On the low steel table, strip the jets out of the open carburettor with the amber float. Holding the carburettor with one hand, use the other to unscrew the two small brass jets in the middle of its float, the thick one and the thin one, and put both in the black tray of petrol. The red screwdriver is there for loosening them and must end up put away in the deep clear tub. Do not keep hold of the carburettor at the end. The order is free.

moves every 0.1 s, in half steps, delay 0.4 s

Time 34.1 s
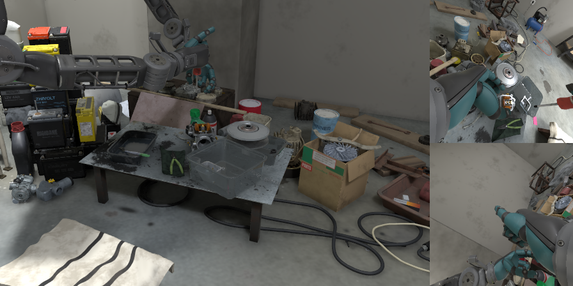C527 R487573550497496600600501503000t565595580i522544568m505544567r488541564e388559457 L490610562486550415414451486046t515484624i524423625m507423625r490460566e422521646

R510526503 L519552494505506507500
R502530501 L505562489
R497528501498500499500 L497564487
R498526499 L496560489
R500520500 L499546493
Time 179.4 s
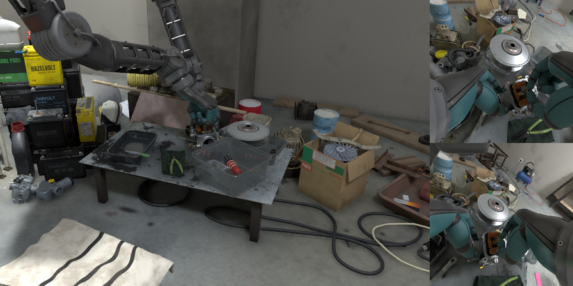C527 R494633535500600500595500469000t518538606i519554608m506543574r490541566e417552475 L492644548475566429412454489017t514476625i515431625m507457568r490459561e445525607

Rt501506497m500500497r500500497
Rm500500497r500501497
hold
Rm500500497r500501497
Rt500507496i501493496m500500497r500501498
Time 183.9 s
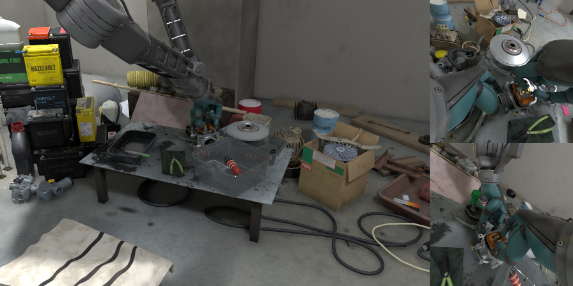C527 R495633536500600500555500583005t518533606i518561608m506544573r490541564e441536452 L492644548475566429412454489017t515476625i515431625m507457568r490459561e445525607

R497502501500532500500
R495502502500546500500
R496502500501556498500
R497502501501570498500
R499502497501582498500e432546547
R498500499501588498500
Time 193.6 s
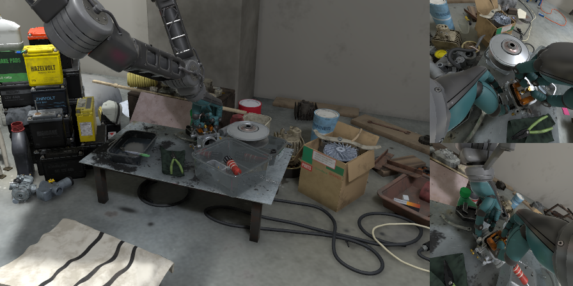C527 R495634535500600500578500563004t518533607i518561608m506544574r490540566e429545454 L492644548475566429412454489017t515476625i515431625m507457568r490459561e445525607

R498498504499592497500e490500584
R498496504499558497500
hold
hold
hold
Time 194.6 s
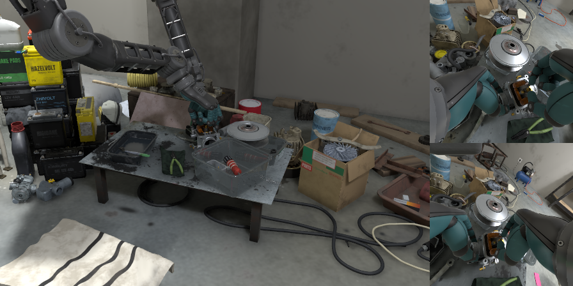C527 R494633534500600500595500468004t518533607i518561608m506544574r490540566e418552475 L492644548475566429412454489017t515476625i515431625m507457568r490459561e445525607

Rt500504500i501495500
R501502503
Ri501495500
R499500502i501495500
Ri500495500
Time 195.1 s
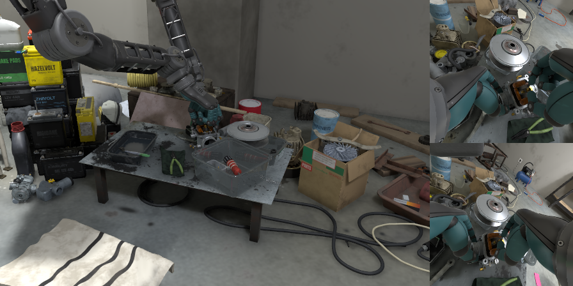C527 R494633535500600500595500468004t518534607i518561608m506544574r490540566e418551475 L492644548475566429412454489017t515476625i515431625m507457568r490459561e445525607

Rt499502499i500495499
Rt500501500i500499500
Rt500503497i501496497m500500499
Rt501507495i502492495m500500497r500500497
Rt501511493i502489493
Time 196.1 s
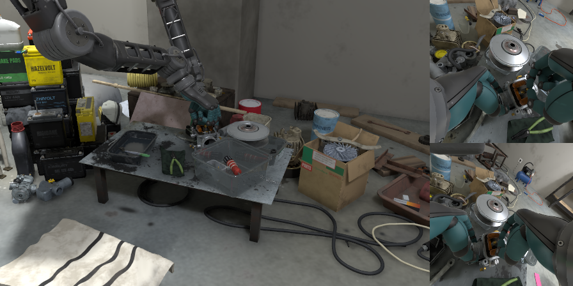C527 R495633535500600500595500468000t518537606i520553608m506544571r490540563e418551475 L492644548475566429412454489017t515476625i515431625m507457568r490459561e445525607

R502502496499402502500
R502502501500408500500m500500497r500501498
R499502506502414501500e568452453
R497502505502428501500m500500497r500501498
R500504500502444501500
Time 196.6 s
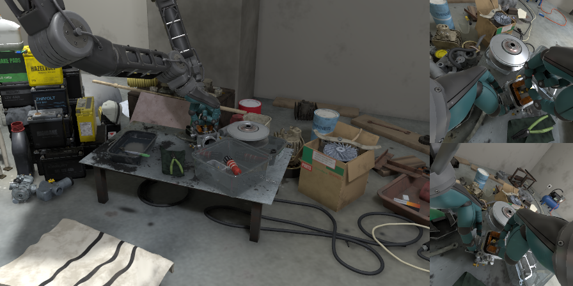C527 R495633535500600499595501530000t518537607i519553608m506544567r490541558e423549459 L492644548475566429412454489017t515476625i515431625m507457568r490459561e445525607

R498504499501454503500
R498504499499458502500m500501499r500501499
R499504502500462500500e536468513
R499502502500476500500
hold
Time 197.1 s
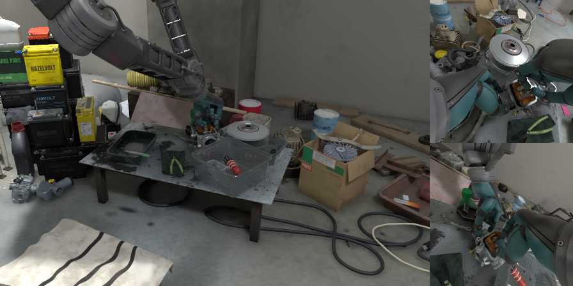C527 R496633535500600500561500579000t518537606i519553608m506544563r490542556e439537452 L492644548475566429412454489017t514476625i515431625m507457568r490459561e445525607

R495502502
hold
Rt501513492i502487491
Rt502518489i504484488
R496504503i504483487
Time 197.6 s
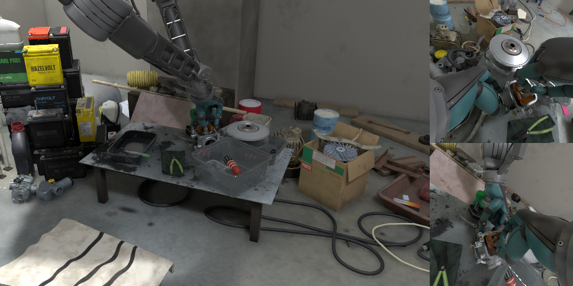C527 R496633535501600500545500589000t518537606i519553608m506545562r490543555e444532453 L492644548475566429412454489017t515476625i515431625m507457568r490459561e445525607

R496504503500498500500t502519488
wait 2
R496506500499484502500
R496506500499468502500
R496506503500458500500
R493506505500450500500
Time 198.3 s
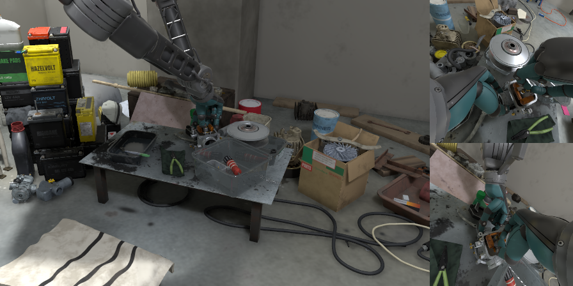C527 R496633535501600500545500589000t518537606i519553608m506545562r490543555e444532454 L492644548475566429412454489017t515476625i515431625m507457568r490459561e445525607

R491508505500450500500
R491508505500470500500
hold
hold
hold
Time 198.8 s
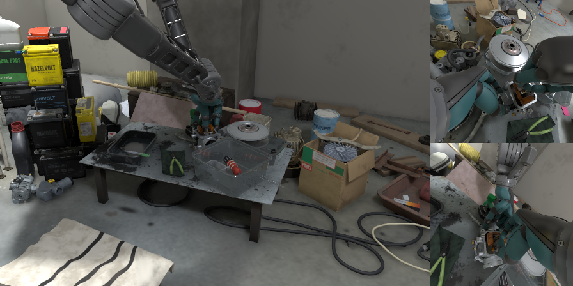C527 R497633535500600500513500599000t519537606i519553608m506545562r490543555e444534461 L492644548475566429412454489017t515476625i515431625m507457568r490459561e445525607

hold
hold
hold
hold
hold
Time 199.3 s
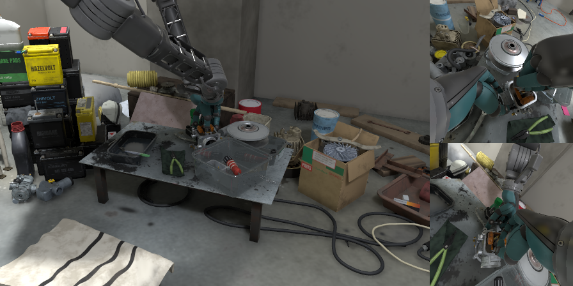C527 R496633536501600500505500600000t519537606i519553608m506545562r490543555e444534462 L492644548475566429412454489017t515476625i515431625m507457568r490459561e445525607

hold
hold
hold
hold
hold
hold
hold
hold
hold
Rt501518489i504482487
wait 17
R496500503
hold
hold
hold
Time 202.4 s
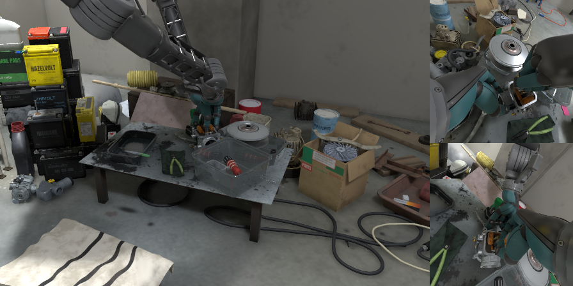C527 R496633536501600500505500600000t519537606i519553608m506545562r490543555e444534462 L492644548475566429412454489017t515476625i515431625m507457568r490459561e445525607

hold
R499500502
hold
hold
hold
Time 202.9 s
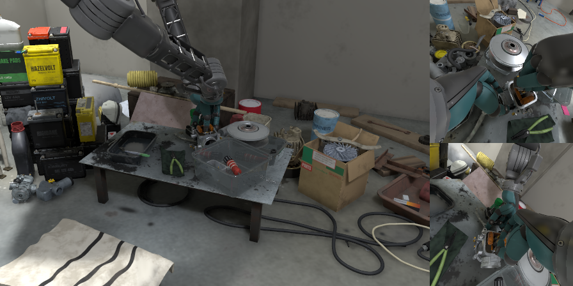C527 R496633536500600500505500600000t519537607i519552608m506545562r490543555e444534462 L492644548475566429412454489017t515476625i515431625m507457568r490459561e445525607

Rt500515491i503485489
Rt500506497i501494496
Rt500499500i500501500
Rt500497500i499503500
Rt500494500i499505500
Ri499509500m500500502r500498504
Rt499498500i499506500m500498507r500497506
Rm500498508r500498508
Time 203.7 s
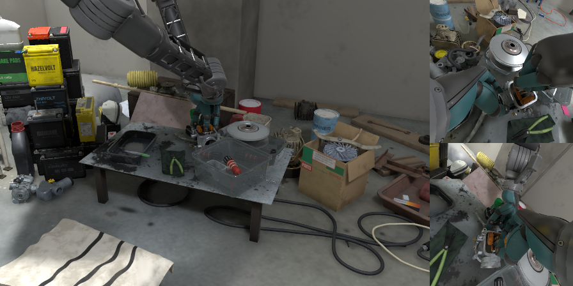C527 R496633536501600500505500600000t518537607i519553608m506545562r490543555e444534462 L492644548475566429412454489017t515476625i515431625m507457568r490459561e445525607

Rm500499508
Rm500501505r500500504
Ri500500499m500500502r500500503
Rm500501502
hold
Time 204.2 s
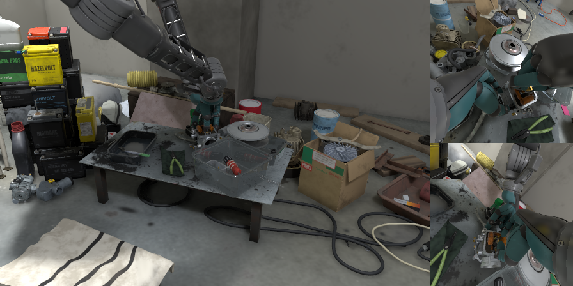C527 R496633536501600500505500600004t517533607i518561608m506543570r490540563e444534462 L492644548475566429412454489017t515476625i515431625m507457568r490459561e445525607

R500500500500502500500
R498502499500516500500m500500501
R496506498500534500500
R495508497500546500500
R496506498500546500500
R497502501502542501500
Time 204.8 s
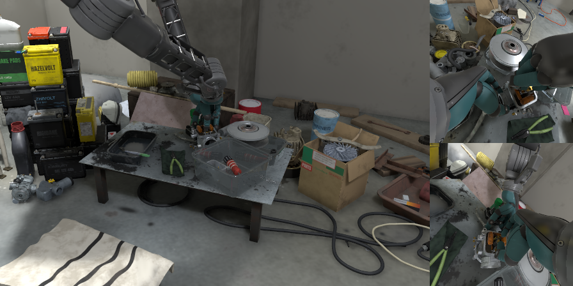C527 R496633536500600500507500600005t517533607i518561608m506544574r490540566e444534460 L492644548475566429412454489017t515476625i515431625m507457568r490459561e445525607

R497500501502538501500
R496500503502536501500
R496502503500536500500
R497502501500544500500
R498500499500554500500
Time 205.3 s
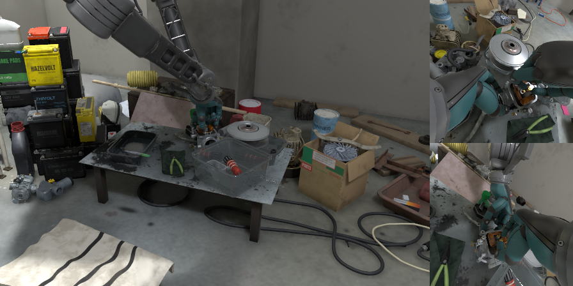C527 R496634535500600499544500590005t517533607i518561608m506544574r490540566e445532454 L492644548475566429412454489017t515476625i515431625m507457568r490459561e445525607

R498500499501562498500
R498500499499570497500
R498502499498578499500
R497500501500584500500e449534557
R496500503499584497500
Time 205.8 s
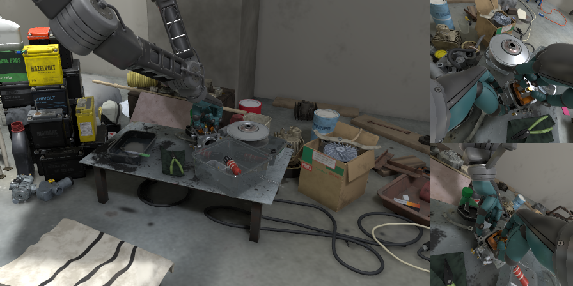C527 R495634535499600500576501565005t517533607i518561608m506544574r490540566e431544453 L492644548475566429412454489017t515476625i515431625m507457568r490459561e445525607

R497500501499584497500
R495500502498578499500
R495500502498550499500
hold
hold
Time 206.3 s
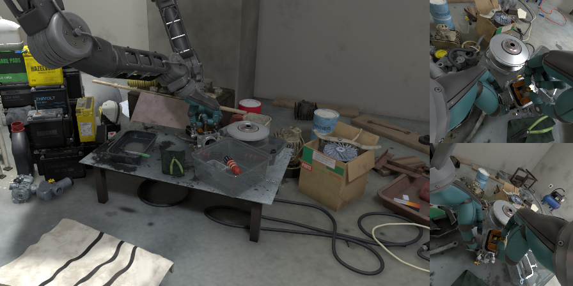C527 R494634534500600500600500498005t517533607i518561607m506544574r490540566e418552468 L492644548475566429412454489017t515476625i515431625m507457568r490459561e445525607

hold
hold
hold
R499500506
hold
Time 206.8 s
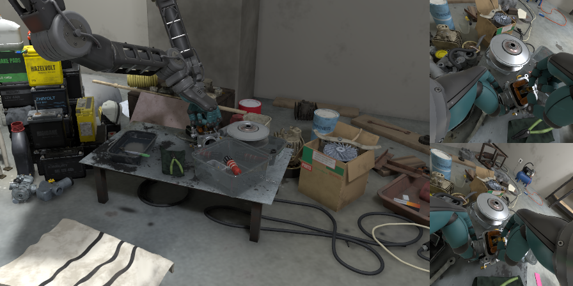C527 R494634534500600500595500469005t517533607i518561607m506544574r490540566e417552475 L492644548475566429412454489017t515476625i515431625m507457568r490459561e445525607

hold
hold
R503496499
R504494500t500505500i500495501
R504494500
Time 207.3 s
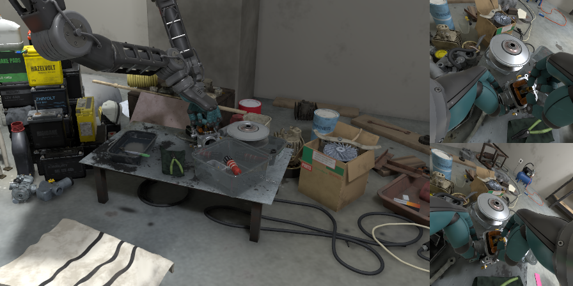C527 R494634535500600500595500469005t517533607i518561607m506544574r490540566e417552476 L492644548475566429412454489017t515476625i515431625m507457568r490459561e445525607

hold
Ri501494499
Ri501494499
Rt500501499
Rt500498499i500499499
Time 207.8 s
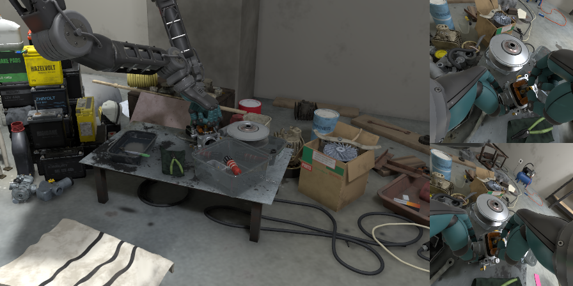C527 R495633535500600500595500469000t517537607i518557609m506544574r490540566e418552475 L492644548475566429412454489017t515476625i515431625m507457568r490459561e445525607

Rt501505496i501494496m500500498r500500499
Rt502512492i503488492m500500497r500500497
Rt503517489i504484488m500500497
Rm500500497r500500497
Rt502515492i503487491m500500497r500500497
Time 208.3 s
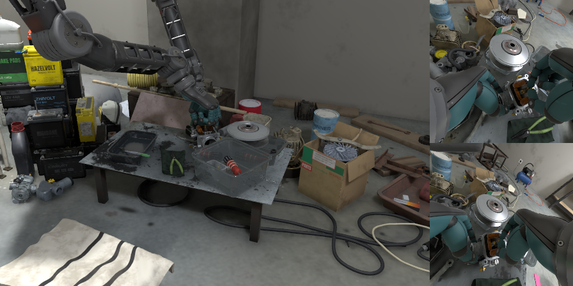C527 R495633535500600500595500469000t517537606i519553608m506544574r490540566e418552475 L492644548475566429412454489017t514476625i515431625m507457568r490459561e445525607

Rt501510495i502490495m500500497
Rt501508495i502492495m500500497r500500497
Rm500500497r500501497
R499502502m500500497
R499504502m500500497r500501497
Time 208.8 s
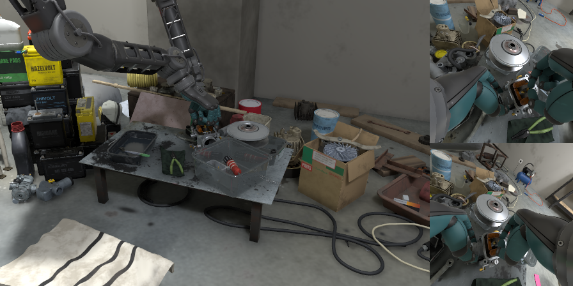C527 R495633535500600500595500469000t517537606i519553608m507544569r490540562e418552475 L492644548475566429412454489017t514476625i515431625m507457568r490459561e445525607

R499504502500486500500t501510495i501491494m500500497
R499504502499458502500t501512494i501489493m500501498r500501498e510500453
R498504499499436502500t501513493i502488492
R500506496500428500500t502515492i503486491m500501499r500501499
R499506497500426500500t502517490i503485489
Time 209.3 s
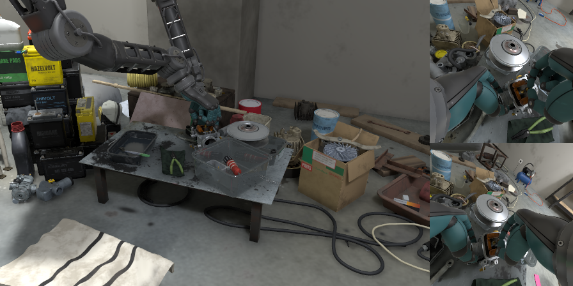C527 R495633535500600500595499470000t518537606i520552608m507544565r490542557e418552474 L492644548475566429412454489017t514476625i515431625m507457568r490459561e445525607

R499506502499426502500t502518488i504483488
R498506504501442503500e537476460
R497506501502472501500
hold
hold
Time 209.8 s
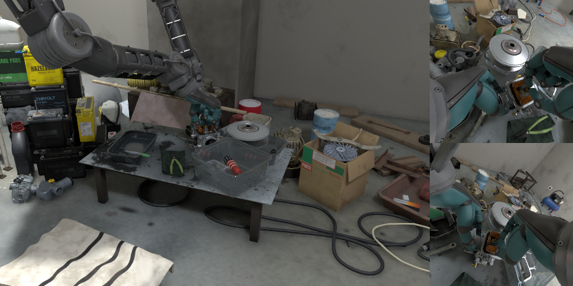C527 R496633534501600499596500528000t518537606i519552608m507545563r490543556e423549459 L492644548475566429412454489017t514476625i515431625m507457568r490459561e445525607

R494506504499472502500
R496506503499446502500
R499508497500436500500
R497508496500442500500
R496508498499450502500
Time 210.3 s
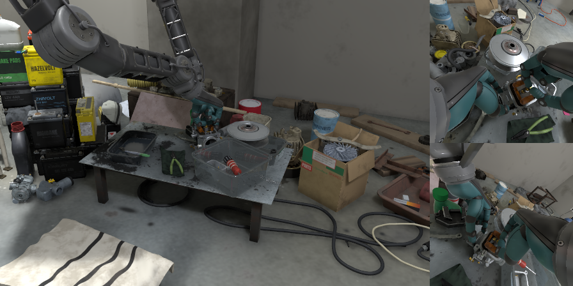C527 R496633535500600500588500547000t518537606i519552608m507545563r490543555e428546455 L492644548475566429412454489017t514476625i515431625m507457568r490459561e445525607

R495506502499456502500e545460513
R495506502499458502500
R493506501500460500500
R496506500500464500500
R495506502500478500500
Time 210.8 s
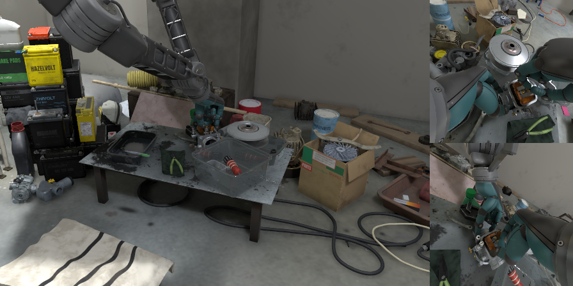C527 R497633535500600500554500584000t519537606i519552608m507545563r490543555e442534453 L492644548475566429412454489017t514476625i515431625m507457568r490459561e445525607

hold
hold
hold
hold
hold
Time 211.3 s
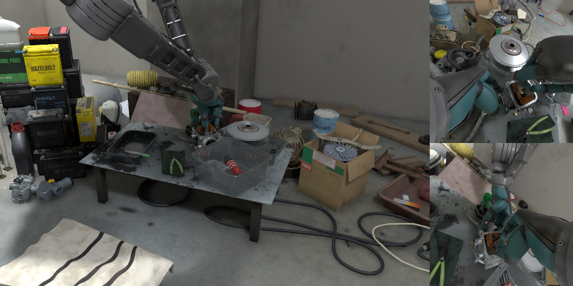C527 R497633535501600500529500596000t519537606i519552608m507545563r490543555e444533456 L492644548475566429412454489017t515476625i515431625m507457568r490459561e445525607

hold
hold
hold
R497500501
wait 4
Rt500510495i502491494
Rt500500499i500499500
Rt500498500i500502500
R499502502t500495500i499504500
Rt500493501i499510500m500500502r500499503
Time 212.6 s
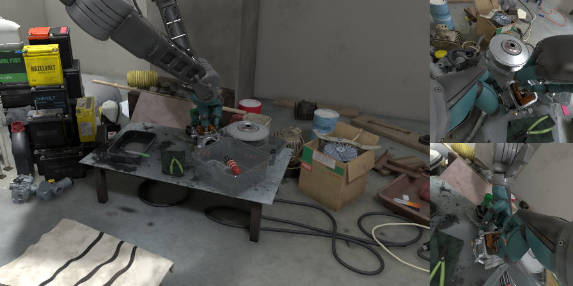C527 R497633535500600500529500596000t519537606i519552608m507545563r490543555e444533456 L492644548475566429412454489017t515476625i515431625m507457568r490459561e445525607

Rt499497500i499508500m500499507r500499505
Rt499500500m500498507r500499505
Ri500501500m500499507r500499506
Rm499500505r500499505
Rr500499504
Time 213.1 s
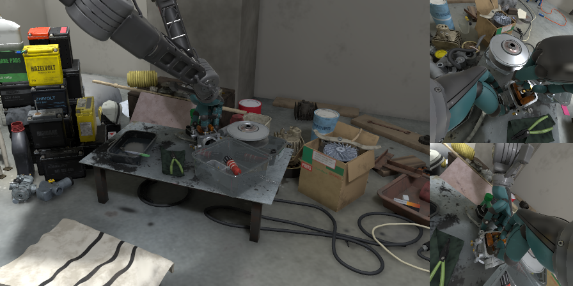C527 R497633535500600500529500596005t519531607i518559608m507545564r490542557e444533456 L492644548475566429412454489017t515476625i515431625m507457568r490459561e445525607

Rm500500502
Rm500500502r500500501
Rr500500501
hold
hold
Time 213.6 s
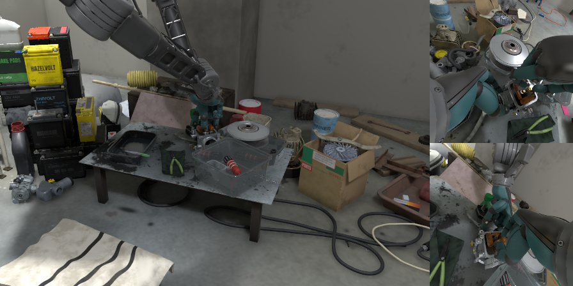C527 R497633536500600500529500596005t518533607i518561608m506543574r490540565e444533456 L492644548475566429412454489017t515476625i515431625m507457568r490459561e445525607

R498500499
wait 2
R500500500
hold
R500500500500502500500
R498502499500516500500
R498502499500530500500e500496487
R496502498499538502500
R495502502500538500500
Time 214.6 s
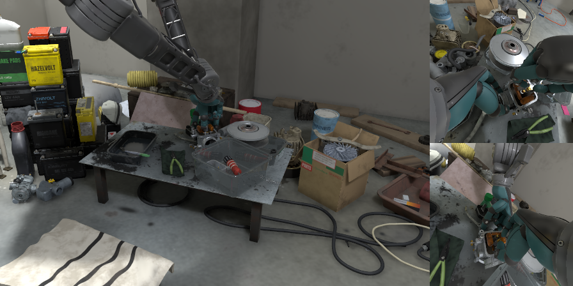C527 R497633535500600500529500596005t518533607i518561608m506543574r490540566e444533456 L492644548475566429412454489017t515476625i515431625m507457568r490459561e445525607

R495502502500542500500
R497502501500548500500
R500500500501552498500
R500500500501558498500
R498498499500570500500
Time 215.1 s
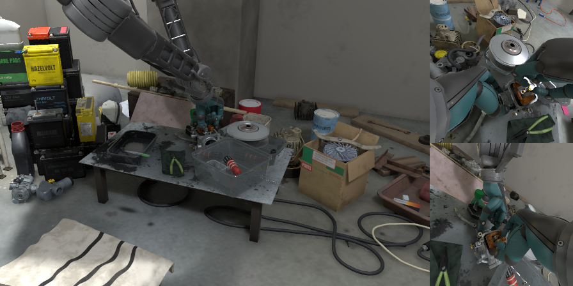C527 R496634535500600500554500584005t518533607i518561608m506543574r490540566e441536452 L492644548475566429412454489017t515476625i515431625m507457568r490459561e445525607

R498498499498582499500e438544543
R497498501499588497500
R498498504499588497500
R496498503498588499500
R496498503498576499500
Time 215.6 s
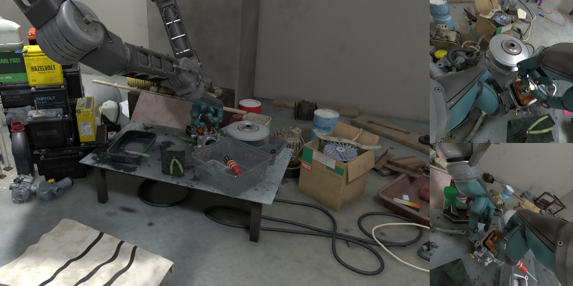C527 R495634534499600500591501542005t518533607i518561608m506543574r490540566e424549458 L492644548475566429412454489017t515476625i515431625m507457568r490459561e445525607

R496498503498544499500
hold
R499502497500502500500
R500500500t500505500i501495500e506498496
hold
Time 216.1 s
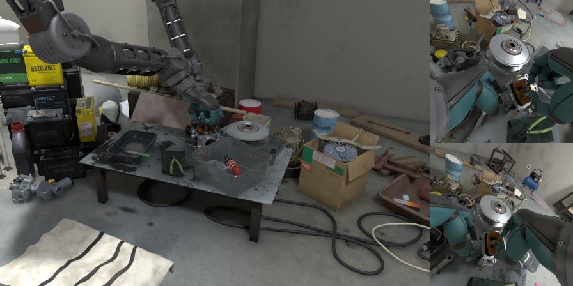C527 R495633534500600500595500470005t518533607i518561608m506543574r490540566e417552475 L492644548475566429412454489017t515476625i515431625m507457568r490459561e445525607

Ri500495500
Ri500495500
Ri500495500
Rt500501500i501495499
Rt500502500
